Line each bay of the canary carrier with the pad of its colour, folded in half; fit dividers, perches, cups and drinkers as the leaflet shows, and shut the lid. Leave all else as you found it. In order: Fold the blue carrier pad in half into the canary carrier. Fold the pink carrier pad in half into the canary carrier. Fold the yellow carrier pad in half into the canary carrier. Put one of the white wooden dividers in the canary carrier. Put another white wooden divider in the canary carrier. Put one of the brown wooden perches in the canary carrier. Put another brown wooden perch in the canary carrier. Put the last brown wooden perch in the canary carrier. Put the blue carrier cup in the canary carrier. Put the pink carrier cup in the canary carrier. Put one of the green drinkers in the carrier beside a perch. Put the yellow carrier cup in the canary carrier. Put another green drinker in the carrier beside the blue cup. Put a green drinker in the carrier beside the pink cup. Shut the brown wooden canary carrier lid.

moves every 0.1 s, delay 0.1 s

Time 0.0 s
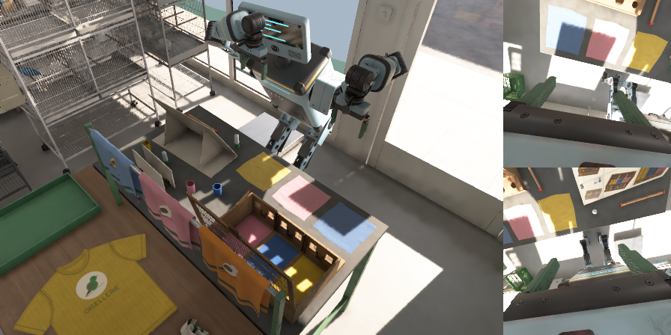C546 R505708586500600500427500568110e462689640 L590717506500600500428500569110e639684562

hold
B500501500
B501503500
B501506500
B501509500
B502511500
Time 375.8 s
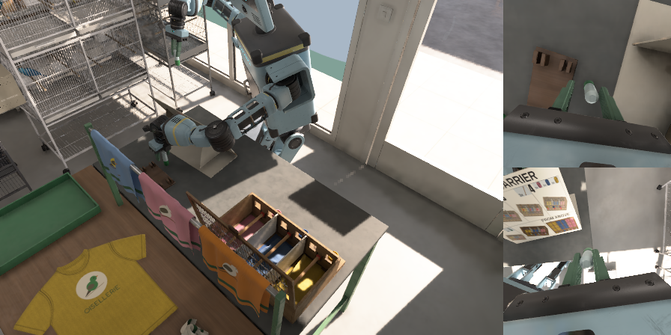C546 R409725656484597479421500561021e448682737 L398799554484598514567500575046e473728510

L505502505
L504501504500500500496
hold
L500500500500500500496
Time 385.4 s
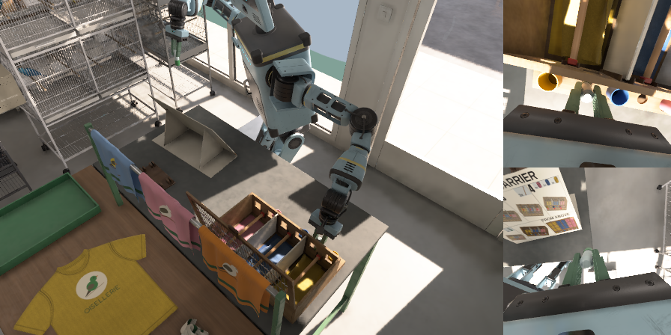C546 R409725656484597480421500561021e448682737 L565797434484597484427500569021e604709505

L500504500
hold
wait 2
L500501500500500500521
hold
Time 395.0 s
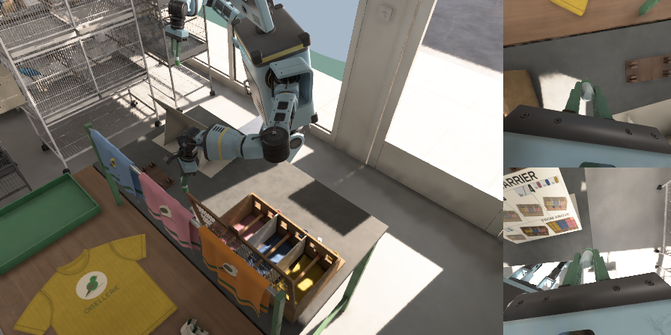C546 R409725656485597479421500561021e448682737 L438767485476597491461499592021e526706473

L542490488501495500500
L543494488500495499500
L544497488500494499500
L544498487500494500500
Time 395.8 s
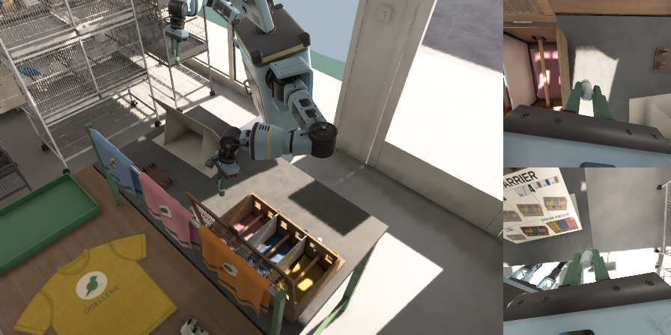C546 R409725656484597479421500561021e448682737 L476761475478597487446499584021e565702476

L543498487500494500500
L545500488500495499500
L544498489500495500500
L544500491500495500500e537500528
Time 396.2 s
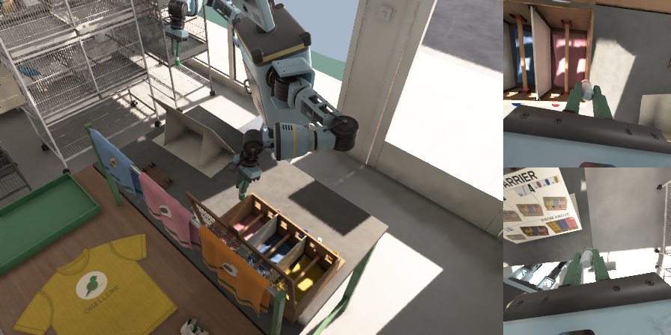C546 R409725656485597480421500561021e448682737 L495760469479597486439498579021e583702485

L545502491500495500500e535501530
L545502492500495500500e532501531
L545501492500495500500e530499532
L545502492500495499500e527499532
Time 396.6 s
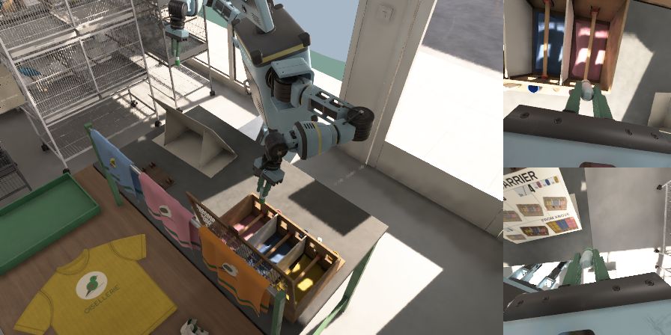C546 R409724656484597479421500561021e448682737 L515760465480597484433498575021e599702499

L544504492500495499500e523500531
L539511492500496500500e518501526
L533520491500497500500e513503520
L522532492e505507509
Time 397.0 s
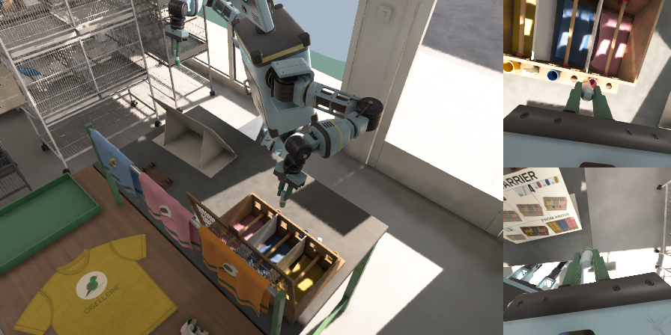C546 R409725656484597479421500561021e448682737 L532762462482597483429499570021e609702512

L511541493e499510499
L504544494e496512494
L501543496e494512492
L500534498e494510493
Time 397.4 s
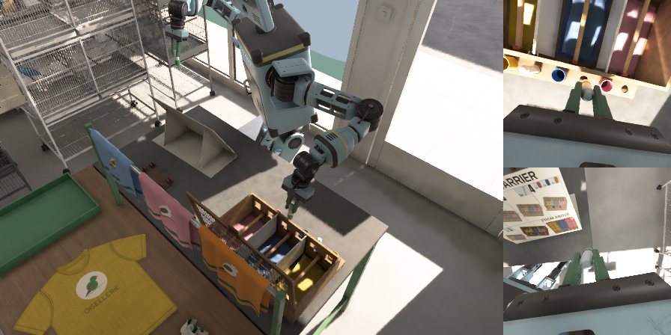C546 R409724656484597479421500561021e448682737 L540779459482597483428498569021e610706513

L500523499e495508494
L500511500
hold
hold
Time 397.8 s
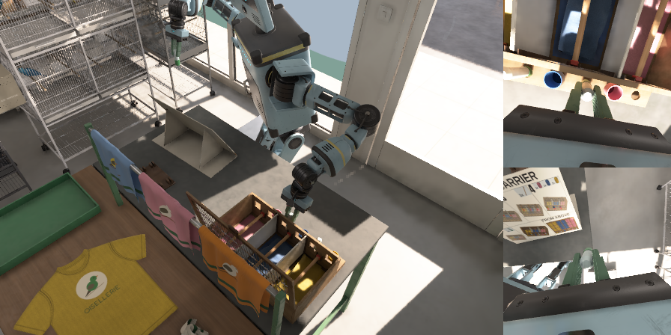C546 R409724656484597479421500561021e448682737 L540790458482597483428499569021e608710511

hold
L500500501
L500501502
L500502502
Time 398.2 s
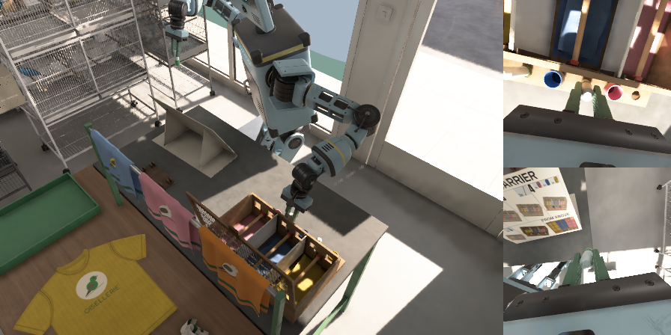C546 R409725656484597480421500561021e448682737 L540790458482597483428499569021e608710511

L500503501
L500504500
L500505500
L500505500
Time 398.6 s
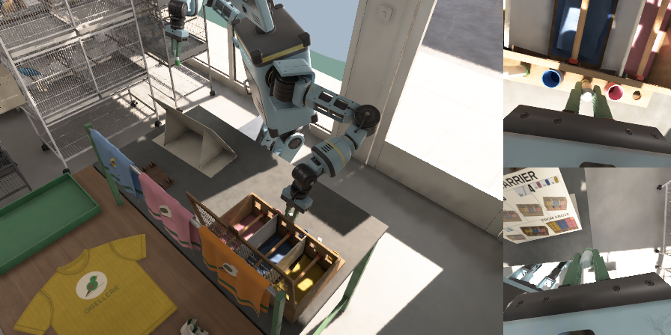C546 R409725656484597480421500561021e448682737 L540792459482597483428499569021e608710511

L500505500
L500503500
hold
hold
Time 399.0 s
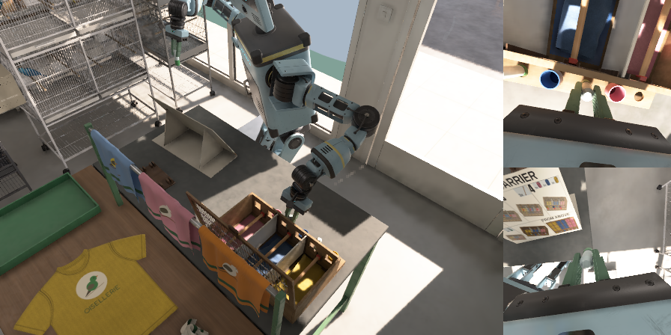C546 R409725656484597480421500561021e448682737 L540794459482597483428499569021e608711510

L500502500
L500503500
L500504500
L500504500
L500504500
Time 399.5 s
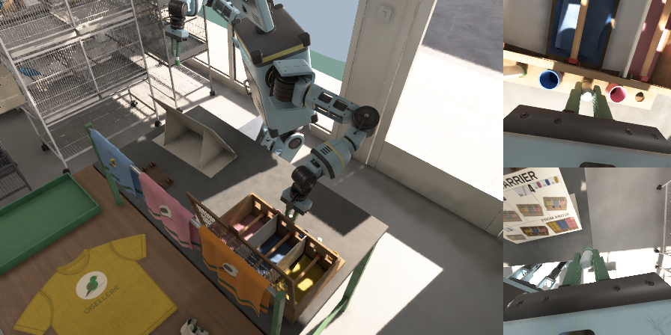C546 R409725656484597480421500561021e448682737 L540795459482597483428499569021e607711510

L500504500
L500504500
L500503500
L500502500
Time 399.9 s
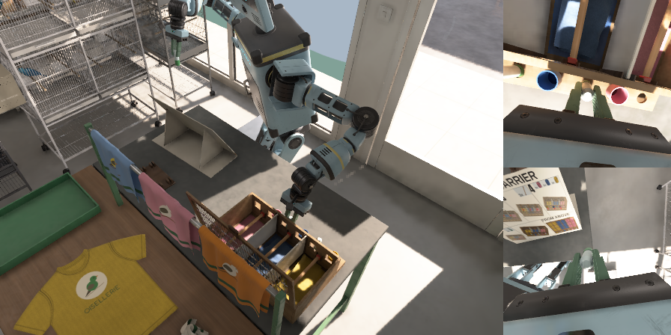C546 R409725656484597480421500561021e448682737 L540797459482597483427498569021e607711509

hold
hold
L500501500501500500521
L500500500
L500499500500500500500
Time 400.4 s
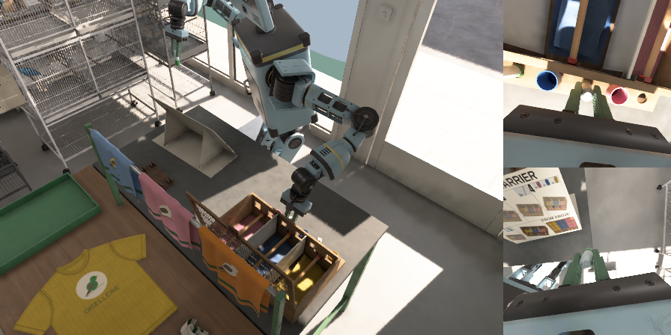C546 R409725656484597479421500561021e448682737 L540797459482597483427498569028e607711509

L500499500
hold
hold
hold
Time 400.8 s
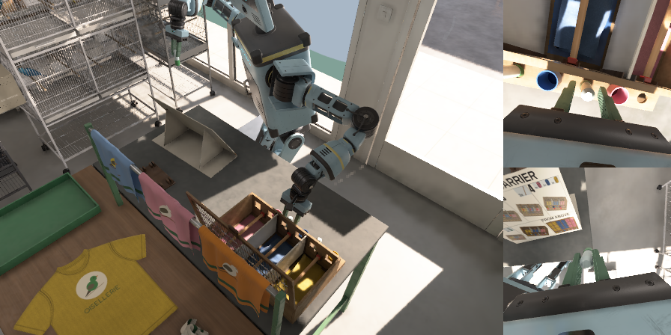C546 R409725656484597479421500561021e448682737 L540797459482597483427498569042e607711509

hold
L500493500
L500484500e504497505
L501477500e505495507
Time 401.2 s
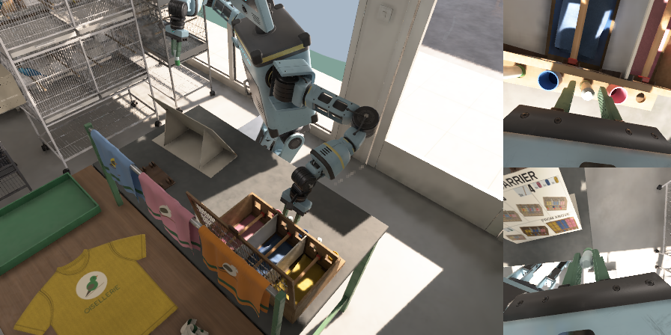C546 R409725656484597480421500561021e448682737 L540794459482597483428498569042e607711509

L501473500e504492506
L500473498501502498500e502490501
L501473495501504497500
L501469492501507496500
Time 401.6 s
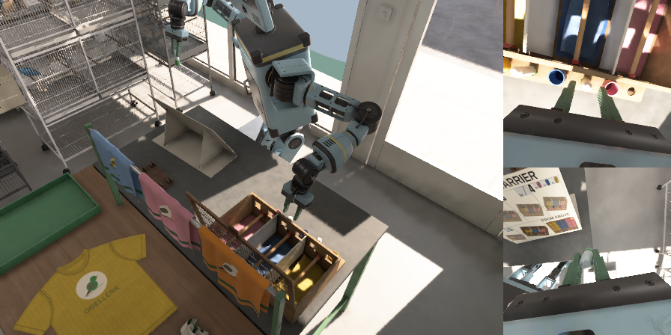C546 R409724656484597479421500561021e448682737 L540783458483597484429499570042e609708512

L501464489501510495500e495487493
L499468486498513495500e495491493
L498477484495516497500e496495494
L498482484495517498500e498497496
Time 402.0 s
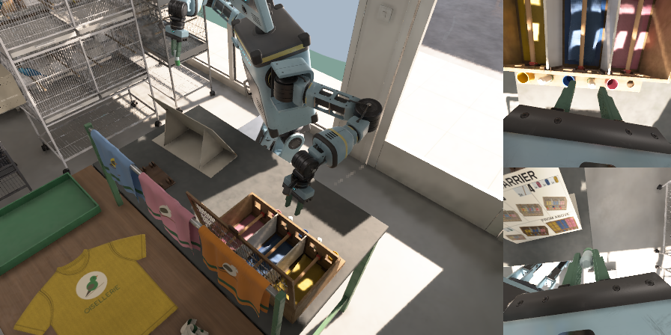C546 R409725656485597480421500561021e448682737 L541770454487598485439504579042e607702509

L497483484494517498500
L497483483494517498500
L497483484494516499500
L497483484494516499500
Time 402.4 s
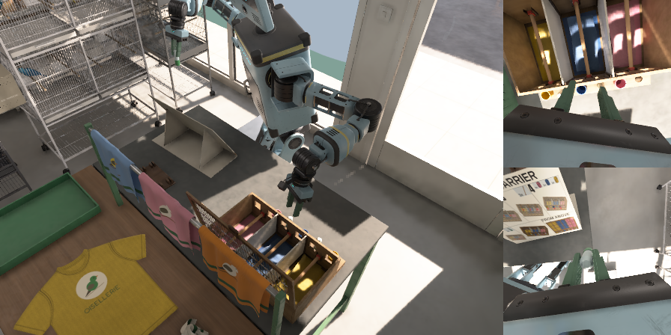C546 R409725656484597480421500561021e448682737 L539761445485597480465514593042e606701507

L497483484494517498500
L497484484494517498500
L496484484494517499497e497502496
L496483484494516499497e496503495
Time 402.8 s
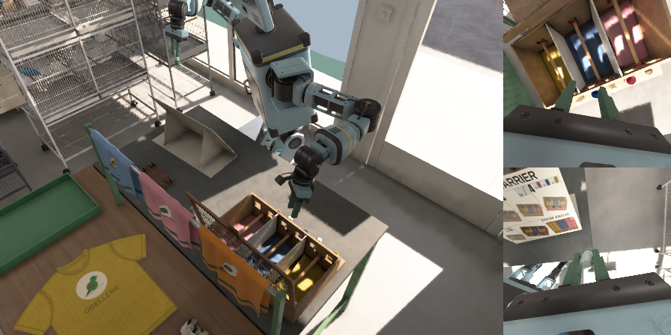C546 R409725656484597480421500561021e448682737 L538754439482595475490523597042e604699505

L497483484494516498500e496501495
L497483484494517498500e496500495
L496483484494517499500e495500494
L496483485494516499500e495501494
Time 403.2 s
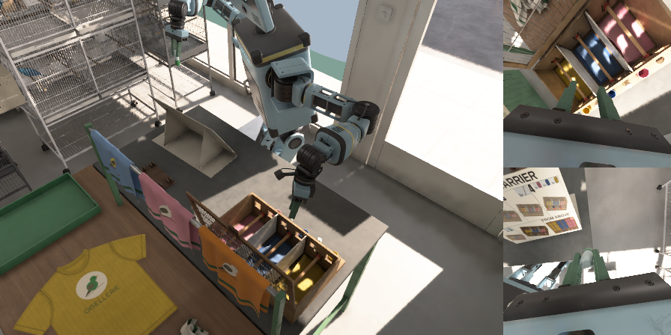C546 R409725656484597479421500561021e448682737 L537746431478593472515531594039e602700503

L497483485493516498500
L497483484494517498500
L497483485494516499500
L497487488495513499500
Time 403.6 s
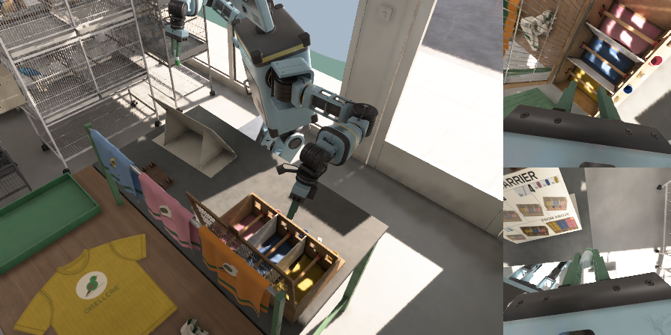C546 R409725656484597479421500561021e448682737 L535740425473592470536538585039e600700500

L498492492497509499500
L499496496
L499498499499501500500
L500500500
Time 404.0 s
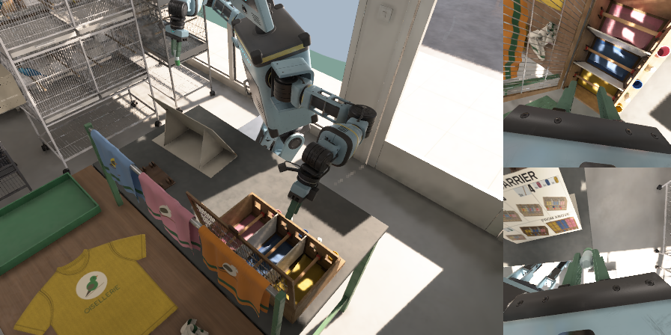C546 R409725656484597480421500561021e448682737 L534735422470591470548542577039e598700498

hold
hold
hold
L499500501
hold
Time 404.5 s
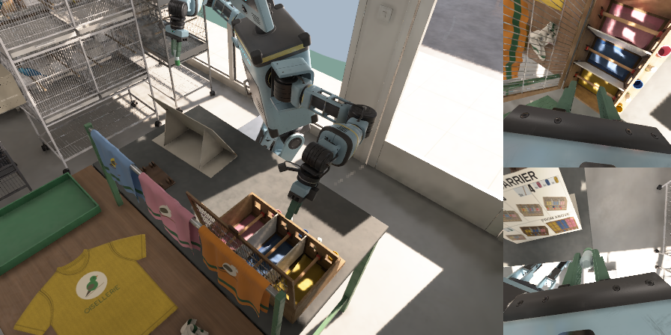C546 R409725656484597480421500561021e448682737 L534735422470590469548542577039e598700498

L498500501 B500501501
L497500502 B500502502
L496500502 B499503502
L495500502500501500500 B499503502
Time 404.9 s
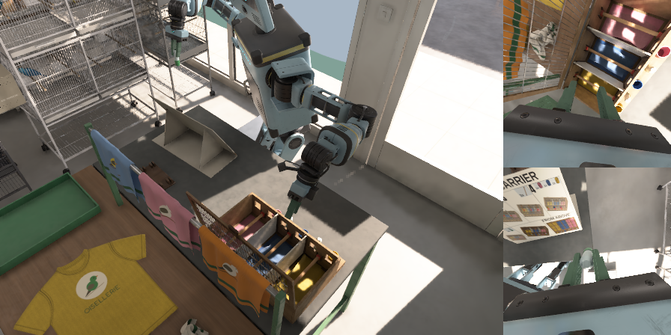C546 R409725655485597479420500561021e448682737 L534735422470590469548542577039e598700498

L494500503 B499504503
L494500504 B499505503
L492500504 B499505504
L492500504500501500500 B499505504
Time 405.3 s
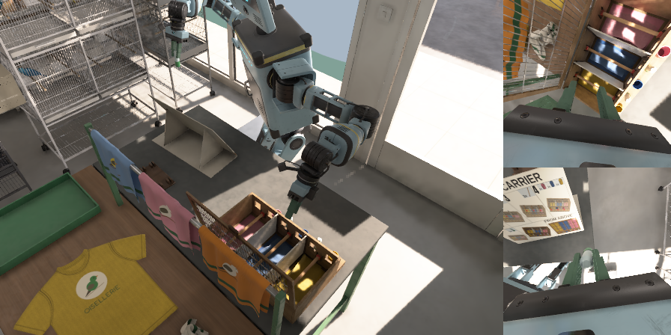C546 R410725652485597479420500560021e448682735 L534735422470590469548542577039e600700496

L491500506 B499506504
L490500507500501500500 B499507505
L489500506 B499508506
L488501506500502500500 B499508506
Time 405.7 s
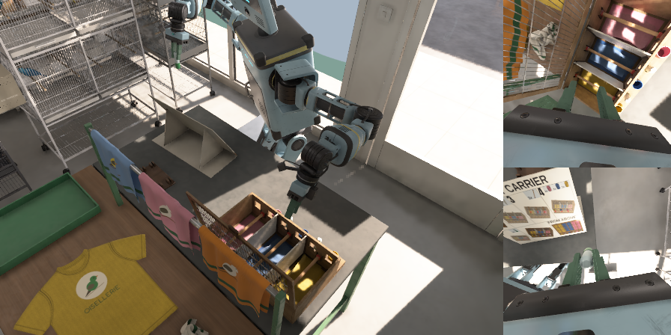C546 R411725648485597479419500559021e448682731 L534735422470590469548542577039e602699494

L487501507 B498509506
L487500508501501500500e496503496 B498509507
L486499509500501500500 B498510507
L485500509500502500500 B498510507
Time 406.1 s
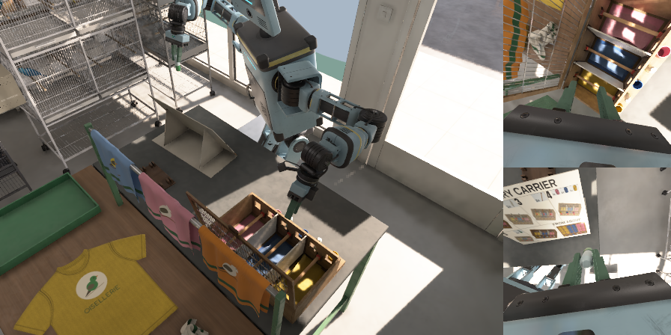C546 R412725642485597479418500557021e447682726 L534735422470590469548542577039e605700491

L484500509 B498510508
L484500510500502500500 B498511509
L483500510500502500500 B498512509
L482500510500502500500 B498512509
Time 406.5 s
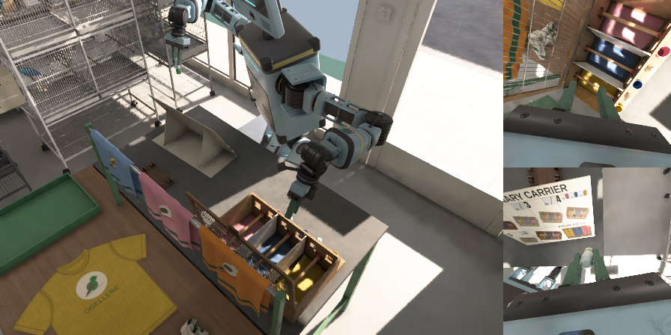C546 R414725635486597478416500555021e447682720 L534735422470590469548542577039e609699487

L481500510500502500500 B498513509
L481500511500502500500 B497513509
L480500512500502500500 B497514510
L480500513500502500500 B497514510
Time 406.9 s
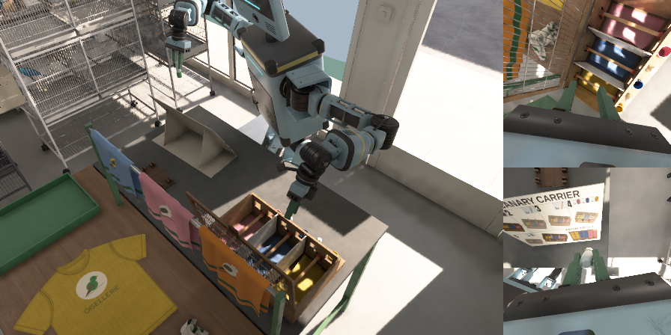C546 R416725627487597478415500553021e446682713 L534735422470590469549542577039e613699482

L480500512500502500500 B497514511
L478500512500502500500e491503491 B497514511
L478500513500502500500 B498515511
L478500514501503500500 B497515511
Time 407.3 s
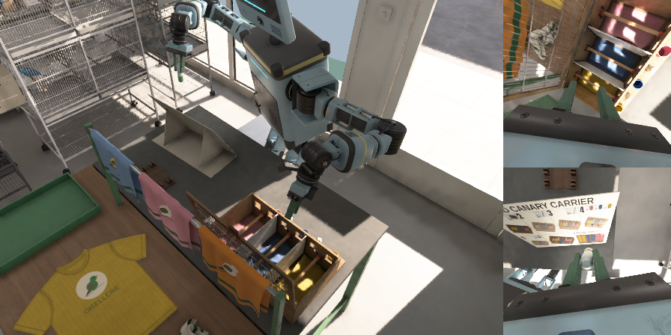C546 R419725617487597478413500550021e446682705 L534735422470590469548542577039e617699476

L478501513501503500500 B497516511
L477500514500502501500 B497516511
L477500514500502500500 B497516512
L476500514500503500500 B497516512
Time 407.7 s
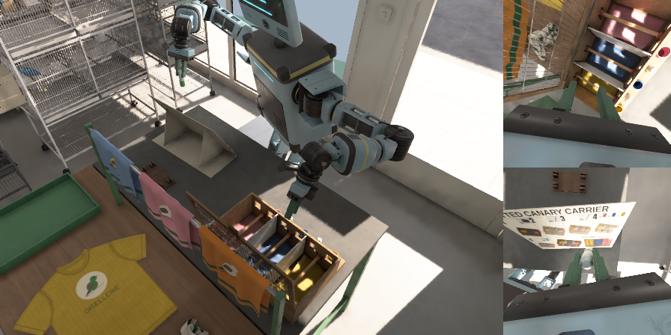C546 R422725607488597477412500547021e447682696 L534735422470590470548542577039e620699468

L475500515 B497516512
L476500515500502500500 B497516512
L476500514500503500500 B497517513
L476500514500503500500 B497517512
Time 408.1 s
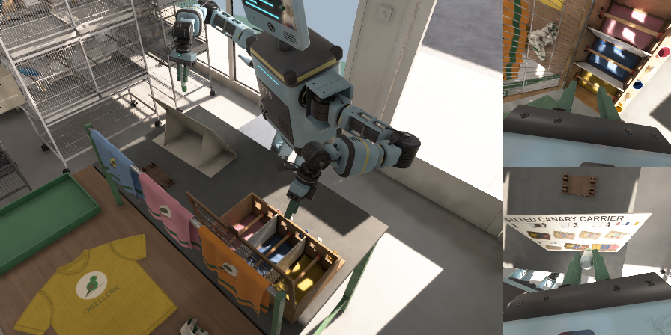C546 R426725597489597477410500543021e447682686 L534735422470590469548542577039e623699460

L475500515500502500500 B496517512
L475500515500502500500 B496517512
L476500515500503500500 B497517513
L475500515500503500500 B497517513
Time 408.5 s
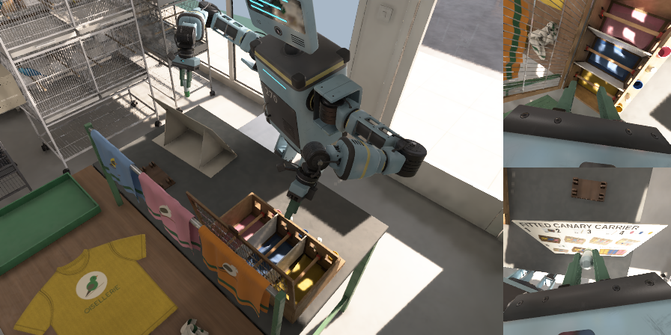C546 R431725587490597476408500540021e449682677 L534735422470590469548542577039e625700452

L475500514500503500500 B497517513
L475500515 B497517512
L475500516500502500500 B497517512
L476500515500503500500 B496517512
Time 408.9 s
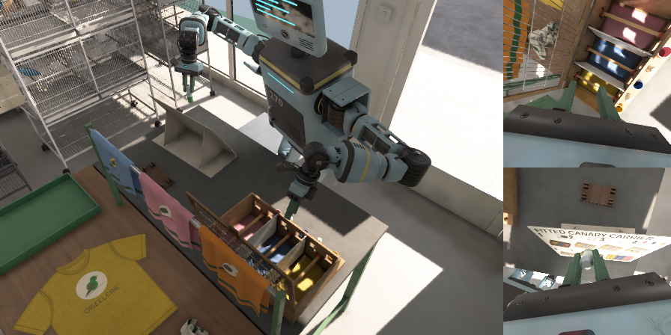C546 R436725576491597476407500536021e450682667 L534736422470590469548542577039e626701443

L475500514500503500500 B496517513
L476500515500503500500 B497517513
L476500515e477498491 B497516512
L475500514500502500500e476499491 B497516512
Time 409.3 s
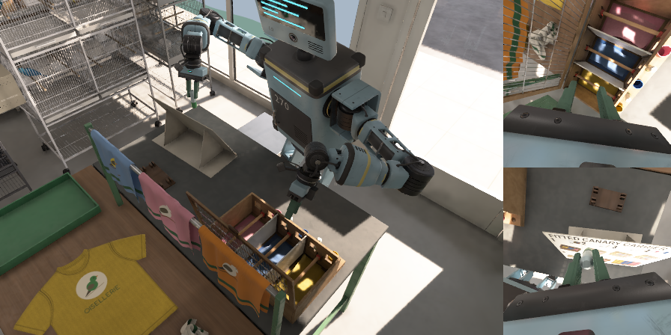C546 R441725566492597476405500533021e452682657 L534736422470590470549542577039e626703435

L476499514500503500500e476500492 B497516512
L477501515500503500500 B497516512
L477498513500502501500 B497516511
L478501513500502500500 B497516511
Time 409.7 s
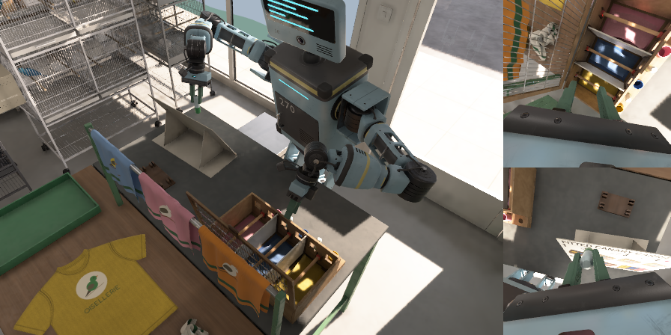C546 R446724557493597475404500529021e454682648 L534735422470590469548542577039e625702429

L478500513500502500500 B497515511
L478500513500502500500 B497515511
L478500513500503500500 B497514511
L479500513 B497514511
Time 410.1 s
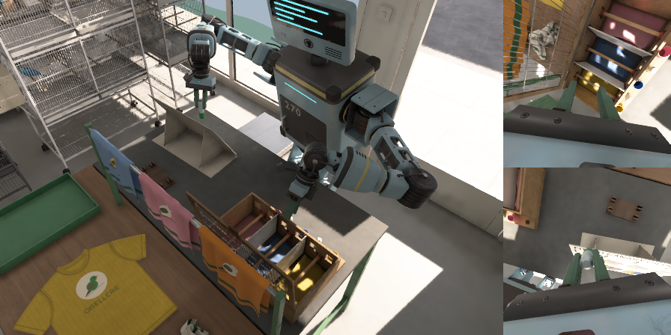C546 R452725548493597475403500526021e456682639 L534735422470590469548542577039e624703423

L480500512500502500500 B497514510
L481500512500502500500 B498514510
L482500512500502500500 B498513509
L481500511500502500500 B498512509
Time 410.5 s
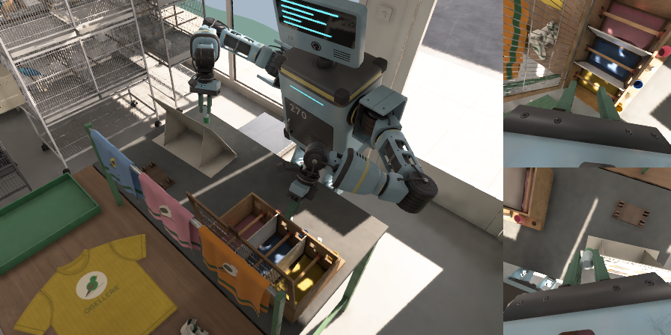C546 R457725540494597475403500523021e458682632 L534735422470590469548542577039e623704419

L482500510500502500500 B497512509
L483499510e483497499 B497512509
L484499510500502501500 B498511508
L484500510 B498511508
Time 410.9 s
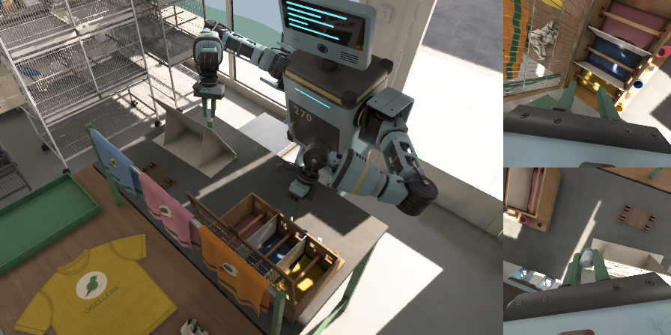C546 R462725534495597475402500520021e461682625 L534735422470590469548542577039e622703416

L485501509500501500500 B498510508
L486500508500501500500 B498510507
L487499508500502500500 B499509506
L488500508 B499508506
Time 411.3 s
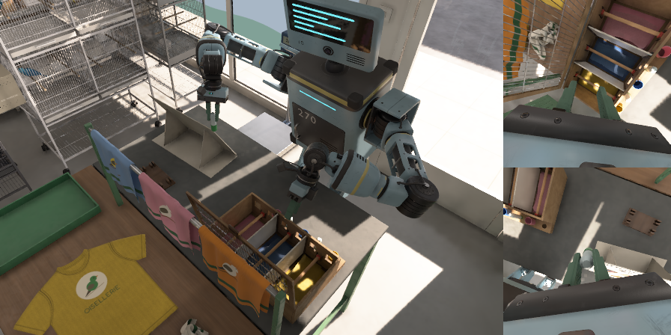C546 R465725529495597475402500518021e463682619 L534735422470590469548542577039e622703415

L488501507500501500500 B498508506
L488500507500501500500 B498508506
L491499506500501500500 B499507505
L492500505500501500500 B499506504
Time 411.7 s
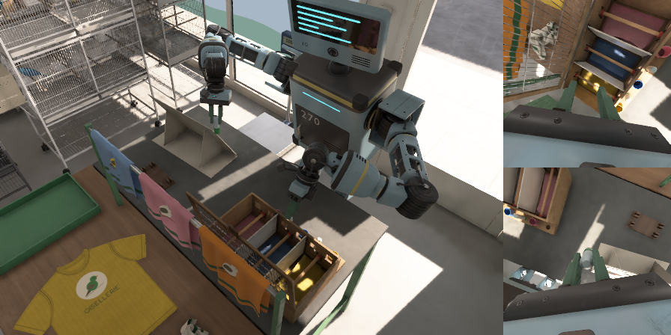C546 R469725524496597475401500516021e464682615 L534735422470590470548542577039e621703414

L491501505500501500500 B499505504
L492500505 B499505504
L493499504 B499505504
L495500503500501500500 B499504503
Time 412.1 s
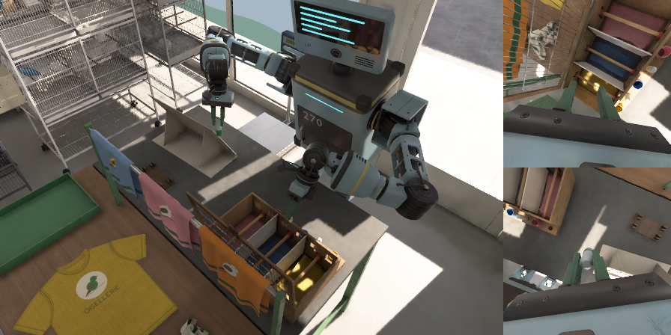C546 R471725521496597475401500515021e465682612 L534735422470590469548542577039e621703413

L496500502 B500503502
L496500502 B500502502
L497500502 B500502501
L498500501
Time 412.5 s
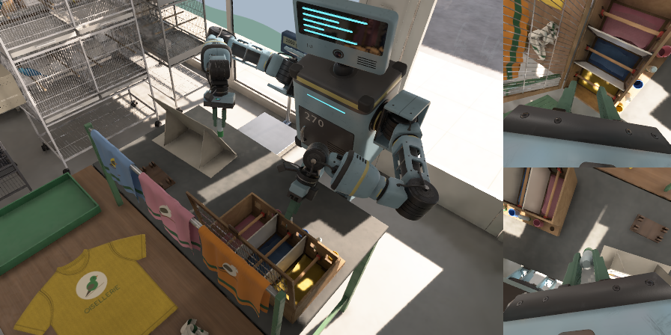C546 R472725519496597475401500514021e466682610 L534735422470591470548542577039e621703413

hold
hold
hold
R506506496500503500500
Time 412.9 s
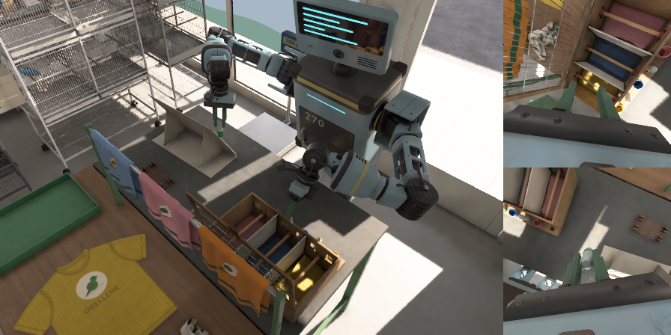C546 R472725519496597475401500514021e466682610 L534735422470590470548542577039e621703413

R514512490500506500500
R522518485500509500500
R526522482500510500500
R527524481500511500500
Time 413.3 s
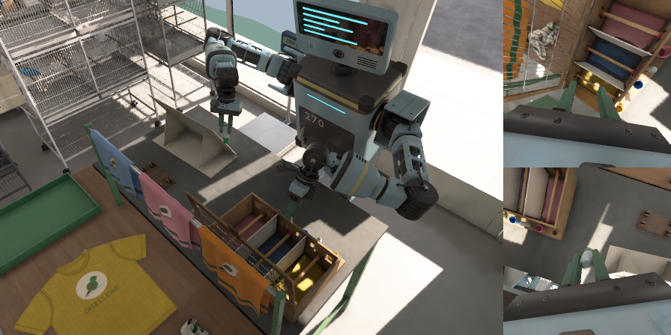C546 R479731515493597475403500525021e465681605 L534735422470590470548542577039e621703413

R527524481500512499500e496491466
R528524481500512499500e497490463
R528524481500511500500
R528524481500511500500
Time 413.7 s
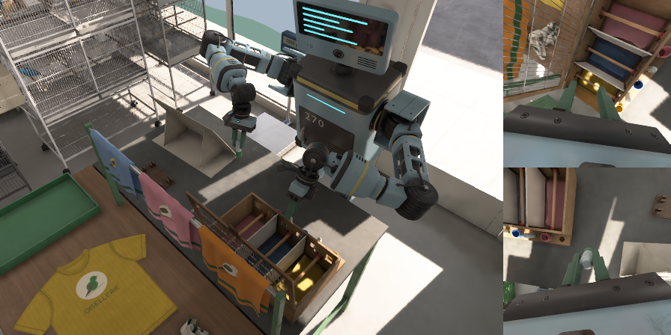C546 R492742506489597477409500541021e463677590 L534736422470591470548542577039e621703413

R528523480499512500500
R528525481499512499500
R527525482500512499500
R524527482500511499500e510507453
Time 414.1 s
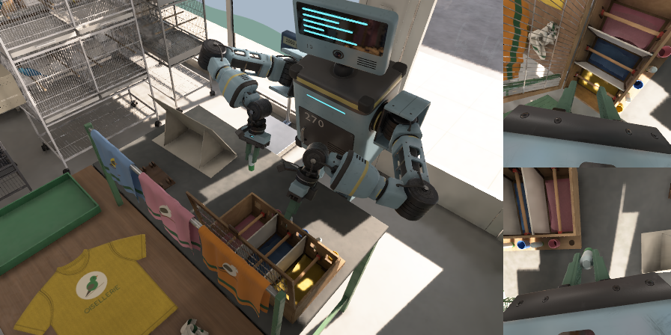C546 R504752498485597479418500557021e464677569 L534735422470590470548542577039e621703412

R521530482500508500500e510510457
R517533483500506500500e509518462
R514536485500504500500e508522467
R511536486499503500500e508523472
